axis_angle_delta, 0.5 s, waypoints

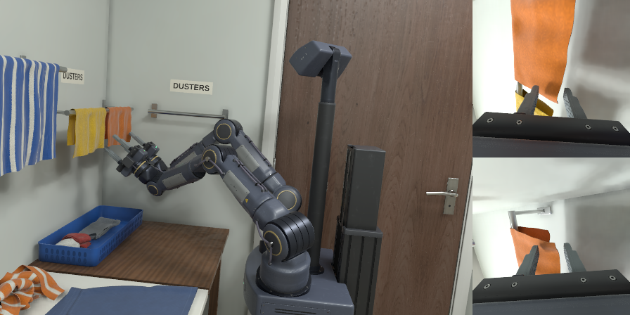R 705 -348 349, 80 -7 59, 59 0 -81, 44. L 700 -155 354, 81 0 59, 59 0 -81, 44. Base. Camera 131 1373 552, 8 -99 -13, -99 -9 8

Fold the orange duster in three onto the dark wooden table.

right position: 0.1 0.0 0.1; rotation: -0.83 0.56 0.01 0.5; gripper: 0.4
left position: 0.1 0.0 0.2; rotation: 0.73 0.01 -0.69 0.1; gripper: 0.4
base: 0.0 0.0 0.0
